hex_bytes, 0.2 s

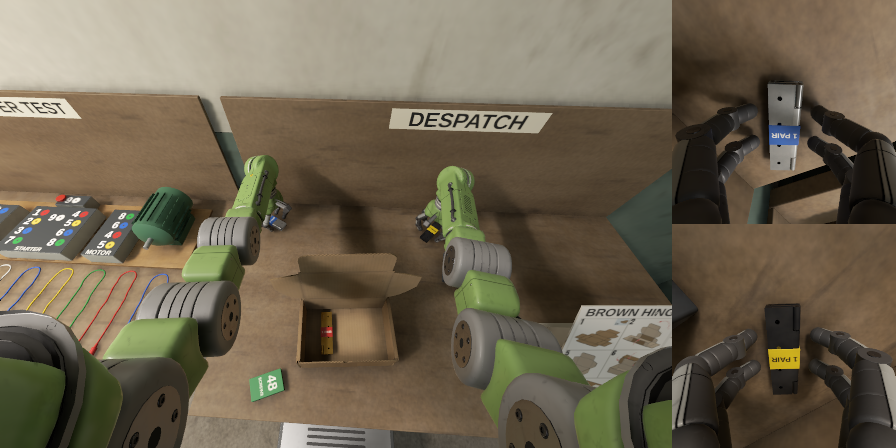R 346 743 535, 5 100 5, -70 0 72, 52, tips 18 -34 147, 18 34 147, -18 34 146, -18 -34 147. L -232 742 582, -6 100 4, -54 0 -84, 52, tips 18 34 147, 18 -34 147, -18 -34 147, -18 34 146. Base. Camera 1560, 0 80 60, 100 0 0

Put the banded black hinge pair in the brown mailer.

800800800800800800A3880084F8008007AF7FF8007BC800800850800800800800800800800A308007B18008008517FF80084E8018007BE801800800800
